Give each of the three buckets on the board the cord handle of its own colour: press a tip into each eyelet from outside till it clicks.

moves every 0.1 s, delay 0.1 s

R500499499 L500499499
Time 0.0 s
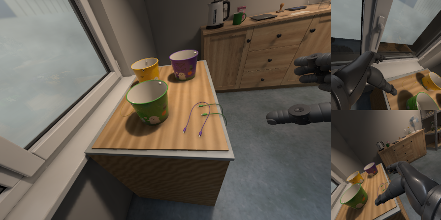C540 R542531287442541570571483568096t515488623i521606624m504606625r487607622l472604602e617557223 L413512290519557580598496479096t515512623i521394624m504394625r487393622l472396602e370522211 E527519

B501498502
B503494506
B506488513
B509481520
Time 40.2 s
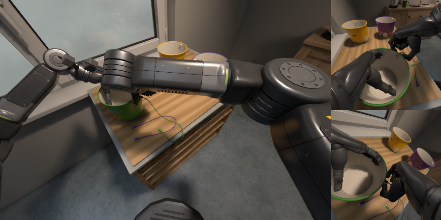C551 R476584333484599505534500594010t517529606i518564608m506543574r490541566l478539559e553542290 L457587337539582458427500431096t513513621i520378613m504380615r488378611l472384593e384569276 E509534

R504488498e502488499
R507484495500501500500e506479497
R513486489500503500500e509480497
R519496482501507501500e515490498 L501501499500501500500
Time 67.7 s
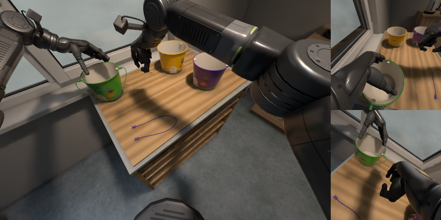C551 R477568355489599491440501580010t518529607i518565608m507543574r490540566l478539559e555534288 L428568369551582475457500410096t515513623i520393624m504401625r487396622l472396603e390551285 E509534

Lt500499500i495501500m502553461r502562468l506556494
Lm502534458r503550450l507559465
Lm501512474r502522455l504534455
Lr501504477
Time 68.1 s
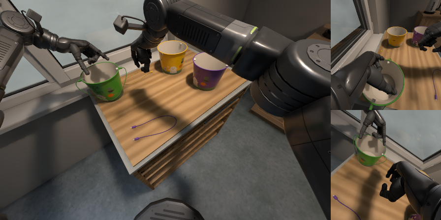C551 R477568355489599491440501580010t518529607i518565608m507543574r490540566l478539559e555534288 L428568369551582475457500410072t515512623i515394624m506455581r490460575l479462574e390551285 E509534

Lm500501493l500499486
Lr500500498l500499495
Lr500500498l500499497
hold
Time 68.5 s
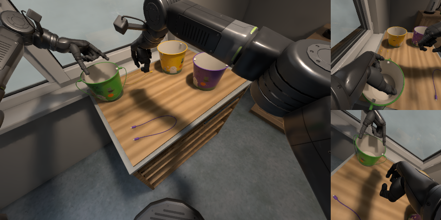C551 R477568355489599491440501580010t518529607i518565608m507543574r490540566l478539559e555534288 L428568369551582475457500410072t515512623i515394624m506456574r490460566l478461560e390551285 E509534

Ri500501500
Rt500491508i499513506m499503509r500500503
Rt500470515i499536508m498518529r499505523l501498509
Rt498448507i502551502m497557539r497536546l498514537
Rt496447492i504543495m498579522r494575538l493554543
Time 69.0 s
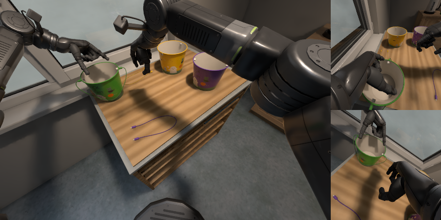C551 R477568355489599491440501580069t518499621i517601617m504564607r489547594l479537575e555534288 L428568369551582475457500410072t515512623i515394624m506456574r490460566l478461560e390551285 E509534

Rt495465486i504526492m500561504r499576515l489584513
Rt499484489i502513494m501529494r501555491l491566490
Rm500512495l498533479
Rt501498497l501510490
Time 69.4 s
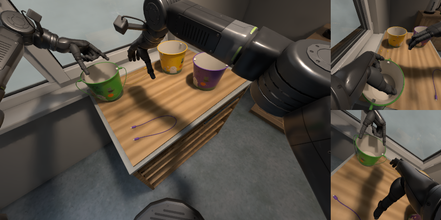C551 R477568355489599491440501580096t515464607i521629608m504627610r487629606l468620589e555534288 L428568369551582475457500410072t515512623i515394624m506456574r490460566l478461560e390551285 E509534

Rm500504498l501505494
hold
Rt500501501i500499501m500499501r500499501l500500501 L501498498t500496501i500501500
R507499501500502501500t500507507i500493506m500493506r500493506l502494507 L503500495501503501500t500488502i500506502
R515499505499504501500t500512510i500488510m500488510r500488510l503490510 L506502490502508502500t500485501i500511502
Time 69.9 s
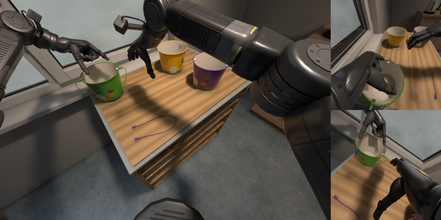C551 R477568355489599491440501580096t515464607i521628608m504630609r488630605l469624585e556534288 L428568369551582475457500410069t515510623i515396624m506456574r490460566l478461560e390551285 E509534

R529499511499507502500t500511508i500488509m500487509r500488509l502491509 L511505481504515505500t500486495i500515498
R541498516498511503500t500509506i500487509m500487509r500487509l501491508 L515507473505522507500t500489490i500511496e499501500
R552497520498514504500i500488507m500488507r500488507l500491508 L517509467507528509500t501488484i500509490e498502497
R556497521498515504500t500504502i500493504m500495503r500495503 L519510465510530510500t501490487i501510484e496502496
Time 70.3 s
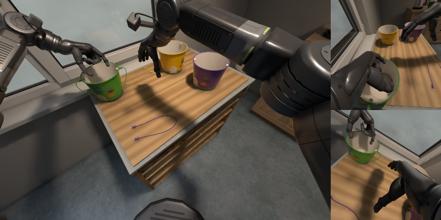C551 R490568361484598490450501587096t515477617i521613620m504614621r488614618l472612596e565535288 L432571361539587470437501422041t516491617i515412622m506456574r490460566l478461560e389552284 E509534

R558498522498515505500t500503501i500495502m500495502r500496502l500495503 L519511464512530510500t501488492i501511487
R558498523498516506500t500505503l500497502 L519511463513530509500t501490497i501510493
R559498523498516508500m500499500e525506496 L518511462514530508500t501489499i501510499
R559499523498516511500t500510503i500492503m500495502r500499501e524507496 L518512462514531506500t500495500i500506500
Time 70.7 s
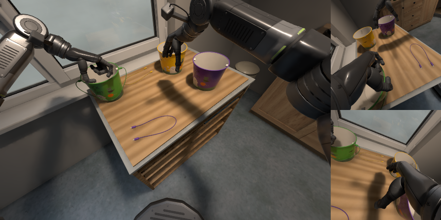C551 R512567370475596492470500595096t515482620i521606623m504607624r488608621l472606601e577537286 L438576347514596475411501455020t517477607i517427608m506456574r490460566l478461560e385554280 E509534

R559499522498515513500t500502501i501500501m500500501 L518513461512532504500t500497498i501506497m500500498r500499499l501500498
R558498522498515515500t500509502i500499500m500499500 L518512461510532502500t499506500i500503500m501500500r500499500l501500500
R558499521498515515500t500499501i500503499m500502500 L520513461507533501500t500501500i500504500m500500501
R555499520499515515500m500501500 L521515463503533500500t500499501r500500501e504506504
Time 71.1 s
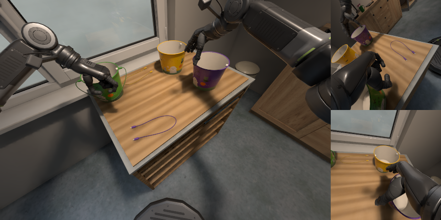C551 R534567379456590496491500600096t515490623i521602625m504606625r488608622l472605602e585541284 L444582333501599488400500497015t517475606i517433607m507456573r490459566l479461559e382557277 E509534

R544500516500512512500 L524517467499533501500t501496500i500502500e513506514
R531499511500508508500 L528519472496533502500t501496499i501504499m500500499r500500499l500500499e521509522
R517499505500505504500 L532520476494534502500t501488495i502512495m500500497r500500497l500500497e530512530
L533522478492533503500t500499500i500499500m500500501r500501500l500500499e536512532
